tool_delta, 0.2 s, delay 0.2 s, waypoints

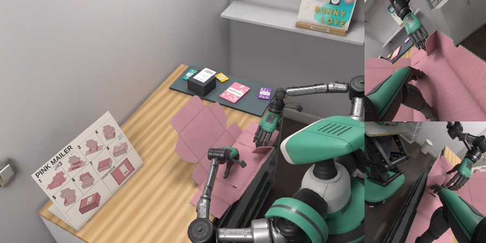R 311 1288 1207, 6 99 8, -59 10 -80, 96, tips 15 -36 106, 21 134 104, 4 131 108, -13 131 104, -31 125 83. L 111 1300 1061, 1 100 5, -49 5 -87, 96, tips 14 16 121, 21 -106 124, 4 -106 125, -13 -107 121, -28 -104 102. Base. Camera 2173, -6 69 72, 100 8 0

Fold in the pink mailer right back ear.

R466434497494502526500t500513511i500481514m500486512r500485512l502488513 L502502519495502500500t502501500i500500500m500495501r500500500l501500500 B500500500
